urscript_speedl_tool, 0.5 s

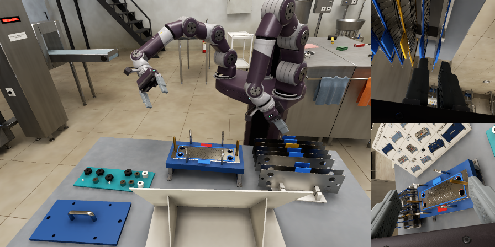R -137 353 789, 37 54 -76, -72 68 13, 93. L 389 493 735, 62 78 -14, 21 0 98, 17. Base. Camera 651, -2 52 85, 100 4 0

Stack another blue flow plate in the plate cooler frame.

speedl(in_tool([0.000, 0.000, 0.000, 0.00, 0.00, 0.00]), a=5) # right
rq_move(0) # right
speedl(in_tool([0.001, 0.006, 0.004, -0.06, 0.01, -0.06]), a=5) # left
rq_move(210) # left
set_base([0.000, 0.000, 0.000])
